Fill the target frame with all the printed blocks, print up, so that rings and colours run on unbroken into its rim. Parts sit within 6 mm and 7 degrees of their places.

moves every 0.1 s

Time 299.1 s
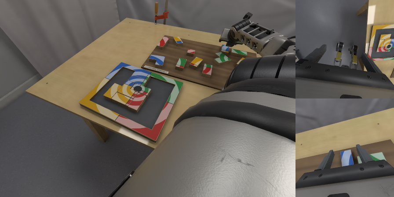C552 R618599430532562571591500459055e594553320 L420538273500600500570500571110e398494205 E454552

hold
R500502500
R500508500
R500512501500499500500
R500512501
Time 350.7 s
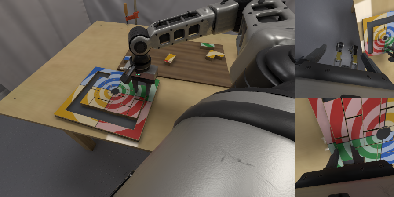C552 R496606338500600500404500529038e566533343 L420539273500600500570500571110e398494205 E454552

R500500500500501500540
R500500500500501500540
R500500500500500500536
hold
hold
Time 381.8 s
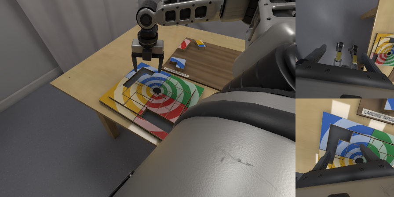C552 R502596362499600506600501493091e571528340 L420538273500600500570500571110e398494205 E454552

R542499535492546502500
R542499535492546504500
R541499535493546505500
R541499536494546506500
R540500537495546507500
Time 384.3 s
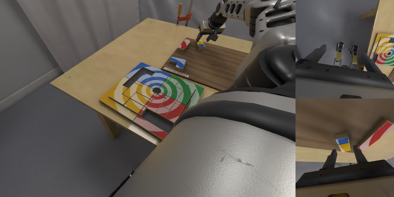C552 R582599434497587549400500493051e577534337 L420538273500600500570500571110e398494205 E454552

hold
R500504500
R499510499499499500500
R499513499
R500511499
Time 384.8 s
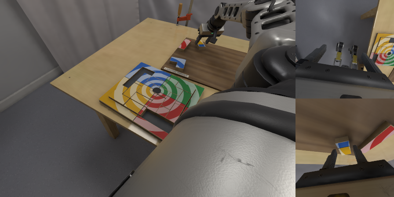C552 R582604434496588548400500492051e576536338 L420538273500600500570500571110e398494205 E454552

R500507500
R500503500
hold
hold
hold
R500500500500500500460
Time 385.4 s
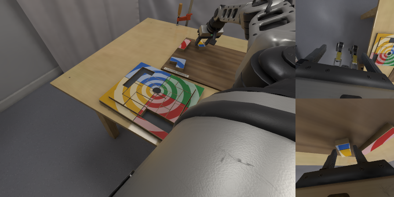C552 R582605434496588548400500492051e575536338 L420538273500600500570500571110e398494205 E454552

R500500500500500500460
R500500500500500500460
R500500500500500500490
R500492500500500500490
R500479500500500500490
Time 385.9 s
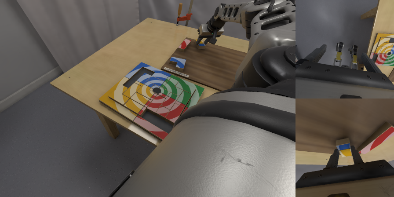C552 R582602434497588548400500492038e576536338 L420538273500600500570500571110e398494205 E454552

R494475496500496500500
R484483489500489500500
R470492479500479500500
R456494469500470500500
R447492463500464501500
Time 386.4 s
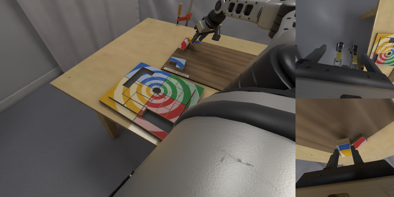C552 R567595423481588544409501459038e587534330 L420538273500600500570500571110e398494205 E454552

R444493461500461501500
R444495460499461500500
R444496459499461500500
R445497458499461500500
R446499457499461500500
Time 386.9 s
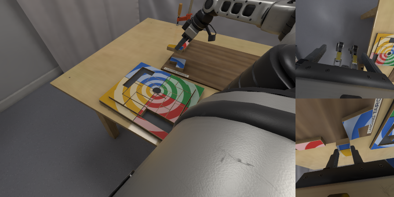C552 R538592402457588521458501409038e592535326 L420538273500600500570500571110e398494205 E454552

R446500457499461501500
R447501458499461501500
R448503458499461500500
R448503458500462500500e477492519 Le500500499
R449504458500462500500
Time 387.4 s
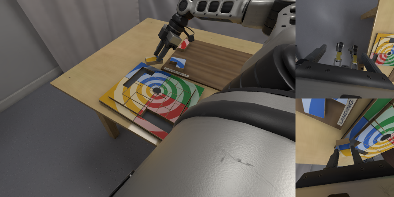C552 R510593380454588487528501404038e584533333 L420538273500600500570500571110e398494205 E454552

R451504459500462500500
R453508459499463500500
R455507462499465501500
R462507468500470500500e460494516
R473505477500479500500e468494511
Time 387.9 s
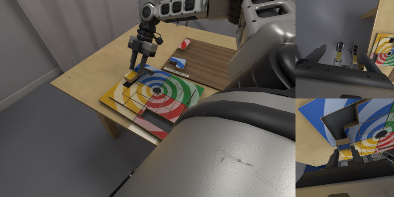C552 R487597360471588462579500438038e564529344 L420538273500600500570500571110e398494205 E454552

R485503487500488500500
R494501495500495501500
hold
hold
hold
R501502501
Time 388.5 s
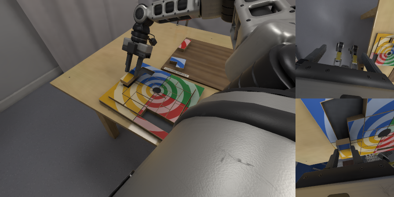C552 R484597358473588460583500444038e559528345 L420538273500600500570500571110e398494205 E454552

R501505501
R501508501
R500508500
R501506499500500499500
R503503498
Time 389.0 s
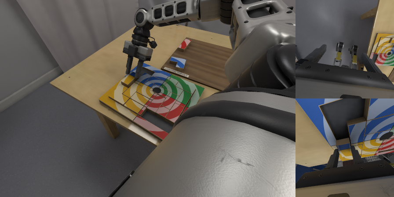C552 R485601358473588460583500444038e558529345 L420538273500600500570500571110e398494205 E454552

R503502498
R501502500
R500504500
R500505500
R499504499
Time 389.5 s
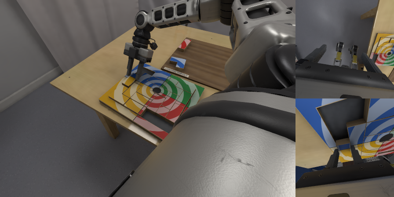C552 R486602358474588460583500444038e559530345 L420538273500600500570500571110e398494205 E454552

R498502499
R498501499
hold
hold
hold
R500500500500500500513
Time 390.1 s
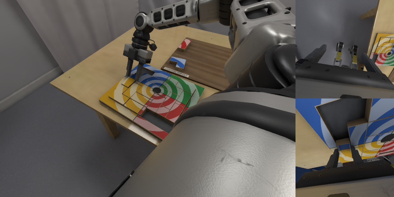C552 R485603357473588460583500444038e558530345 L420538273500600500570500571110e398494205 E454552

hold
hold
hold
R500494500
R500485500
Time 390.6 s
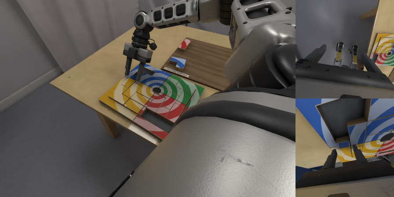C552 R485601357473588460583500444051e558530345 L420538273500600500570500571110e398494205 E454552

R505483505501500500500
R513489513504500498500
R524494525508500495500
R535495537512499492500e510492496
R542495545514499490500e510493496
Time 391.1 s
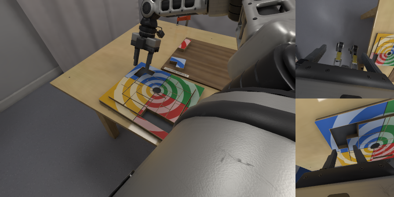C552 R497596370481594473583501445051e563527344 L420538273500600500570500571110e398494205 E454552

R545496547514500490500e510496496
R546498547514500490500e509496496
R545499547515499490500
R545500548515499490500
R545501548515500490500
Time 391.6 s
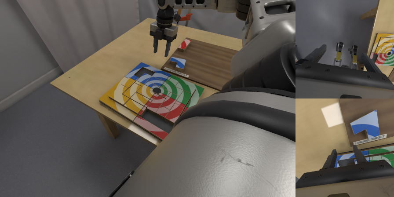C552 R521595395499600498584500445051e567526342 L420538273500600500570500571110e398494205 E454552

R545502547515500490500
R545503547516499490500
R545504548516499490500
R545505548515499490500
R543506546515499490500
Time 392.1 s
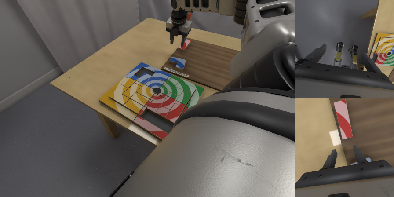C552 R545597420516596525584500446051e567528342 L420538273500600500570500571110e398494205 E454552

R541507545515499491500
R534507538513500492500
R525505527509500494500
R514503516506499497500
R506502508
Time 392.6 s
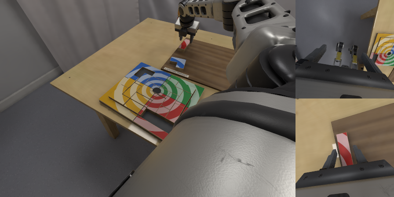C552 R559600434525588540585500447051e561533344 L420538273500600500570500571110e398494205 E454552

hold
hold
hold
hold
R500506501
R500512502
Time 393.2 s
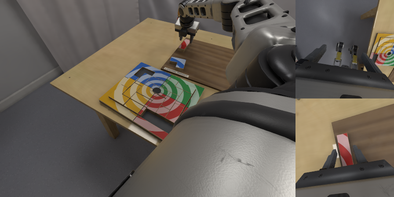C552 R559601435525588541585500447051e561534345 L420538273500600500570500571110e398494205 E454552

R500513502
R500509501
R499505500
hold
R500500500
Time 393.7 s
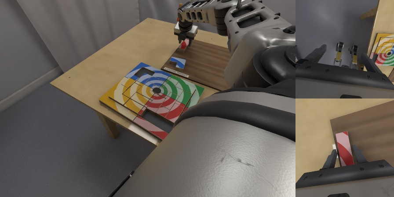C552 R559605435525588541585500447051e558536345 L420538273500600500570500571110e398494205 E454552

hold
R501499500500500499460
R500500500500500499460
R500500500500500500460
R500500500500500500490
R500498500500500500490
R500486500500500500490
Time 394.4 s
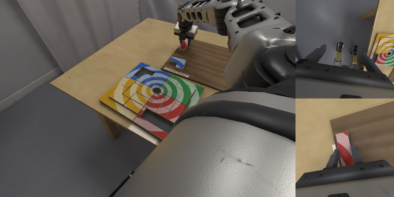C552 R559605435526588541585499447038e558536345 L420538273500600500570500571110e398494205 E454552

R499474498500501500500
R496477487500504500500
R492489475500509500500
R487495460500515500500
R482494447500519500500
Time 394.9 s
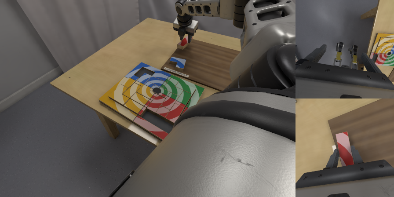C552 R555596425531588537577500437038e569530342 L420538273500600500570500571110e398494205 E454552

R479493440500521500500
R479495438499523501500
R479496437499523500500
R478497436499523500500
R478498436499523500500e500497499
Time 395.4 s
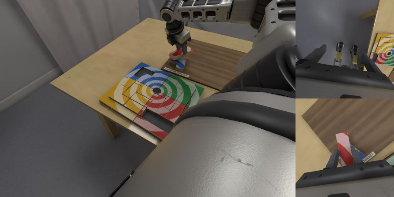C552 R544593393542587524547501412038e577530337 L420538273500600500570500571110e398494205 E454552

R478499436498523500500e496495502
R477499436498523501500
R476500436499523502500
R476501436499523503500
R476501435498523504500
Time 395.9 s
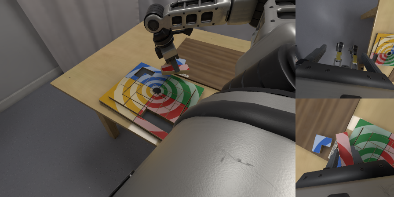C552 R532593360546589505507502400038e575529338 L420538273500600500570500571110e398494205 E454552

R476503435498523502500e487496506
R476505436498523499500e479493510
R476506436498523497500
R476508435498523497500
R477509437498522498500
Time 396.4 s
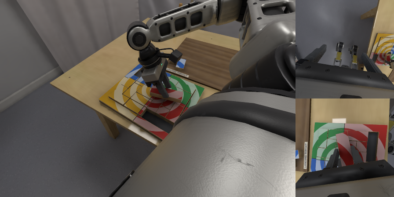C552 R519595326545588486467501406038e564527343 L420538273500600500570500571110e398494205 E454552

R478508442498521499500
R482506454499517500500
R487504468499512501500e482499503
R493502483
R497501494499502500500
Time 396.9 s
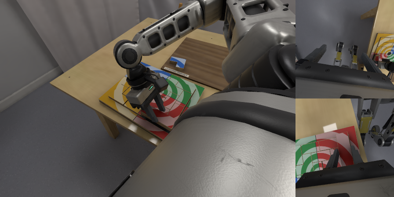C552 R512597306540588474445501417038e553527346 L420538273500600500570500571110e398494205 E454552

hold
hold
R500502499
R501505499500500501500
R501508500
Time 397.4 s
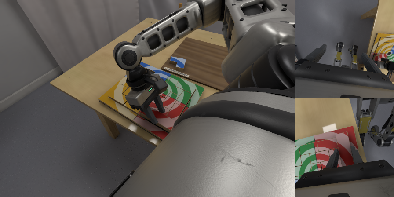C552 R512598305539588474444500417038e553527346 L420538273500600500570500571110e398494205 E454552

R500508501
R499506503
R499503504
R500502503
R500502501
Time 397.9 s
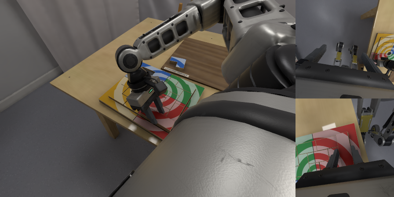C552 R511601306539588474444500417038e553529346 L420538273500600500570500571110e398494205 E454552

R500504500
R500505500
R500504499
hold
R500500499
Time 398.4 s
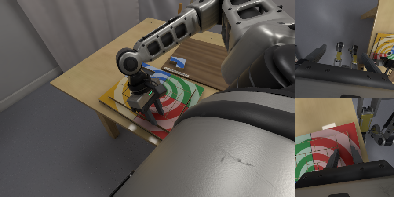C552 R511603306539588474444500417038e552529347 L420538273500600500570500571110e398494205 E454552

hold
hold
R500500500500500500540
R500500500500500500540
R500500500500500500540
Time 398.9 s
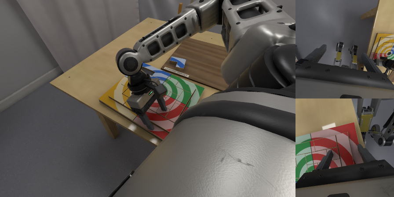C552 R511603306539588474444500417078e552529347 L420538273500600500570500571110e398494205 E454552

R500500500500500500513
hold
hold
R500495500
R500485500
